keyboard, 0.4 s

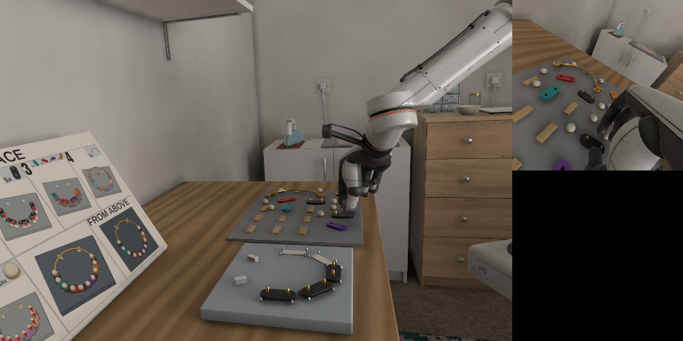R 196 305 874, -20 98 7, 10 -5 99, 13, tips 24 42 155, 24 91 157, 9 62 106, -14 57 94, -30 55 84. Base. Camera 334, -1 22 98, 100 6 0

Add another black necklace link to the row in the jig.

> a1 f16 w7 e1
